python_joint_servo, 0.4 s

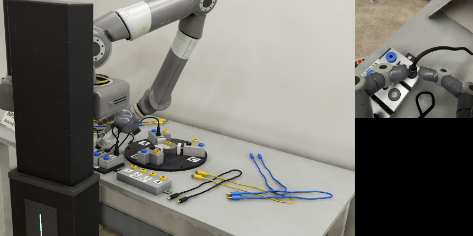R joints 41 61 24 133 20 33 -85, 291 118 74, -28 72 -64, 92 40 4, 14, tips 0 -20 158, 30 114 165, 0 17 159, -30 115 164. Torso joints 876. Base. Camera -954 -729 636, 88 37 -30, 41 -91 6
arm.servo_j([0.723, 1.064, 0.420, 2.326, 0.350, 0.578, -1.483])
arm.gripper.move(0.014)
arm.move_thumb(0.000, -0.020, 0.158)
arm.move_index(0.030, 0.114, 0.165)
arm.move_middle(0.000, 0.017, 0.159)
arm.move_ring(-0.030, 0.115, 0.164)
torso.move(0.876)
base.move(0.000, 0.000, 0.000)

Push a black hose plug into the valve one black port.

arm.servo_j([0.724, 1.062, 0.419, 2.325, 0.347, 0.582, -1.484])
arm.gripper.move(0.025)
arm.move_thumb(0.000, -0.026, 0.158)
arm.move_index(0.030, 0.124, 0.157)
arm.move_middle(0.000, 0.022, 0.159)
arm.move_ring(-0.030, 0.124, 0.158)
